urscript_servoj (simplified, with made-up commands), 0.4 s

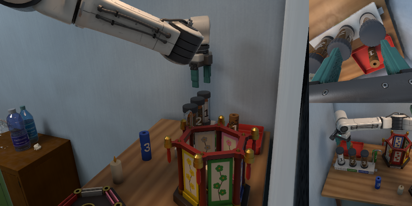R joints -35 63 -72 75 59 -98 133, 604 567 242, 0 0 -100, 50 87 0, 72. Torso joints 593. Base. Camera 701 -395 490, -29 90 -32, 96 28 -9
servoj([-0.6147, 1.1068, -1.2631, 1.3005, 1.0336, -1.7093, 2.3208])
rq_move(61)
set_torso([0.593])
set_base([0.000, 0.000, 0.0000])

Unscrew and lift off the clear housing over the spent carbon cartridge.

servoj([-0.4416, 1.0635, -1.3241, 1.5964, 1.0588, -1.7965, 2.2354])
